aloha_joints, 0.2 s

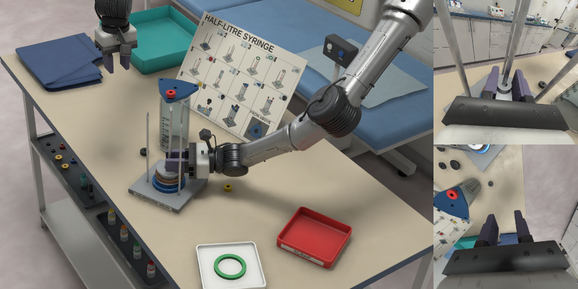R joints 74 36 -77 79 77 -91 -40, 613 -238 323, 0 0 -100, 99 -15 0, 33. L joints 50 7 -115 57 -72 -48 -30, 565 -66 93, 78 -63 -5, -63 -78 0, 27. Torso joints 562. Base. Camera 1433 1038 1191, -55 -59 -59, -76 65 6
[0.881, 0.115, -2.001, 0.989, -1.265, -0.829, -0.528, 0.29, 1.291, 0.631, -1.344, 1.383, 1.340, -1.585, -0.692, 0.35, 0.562, 0.000, 0.000, 0.000]

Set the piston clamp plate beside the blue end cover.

[0.933, 0.176, -1.977, 1.148, -1.180, -0.822, -0.650, 0.15, 1.292, 0.631, -1.344, 1.383, 1.340, -1.586, -0.691, 0.35, 0.562, 0.000, 0.000, 0.000]
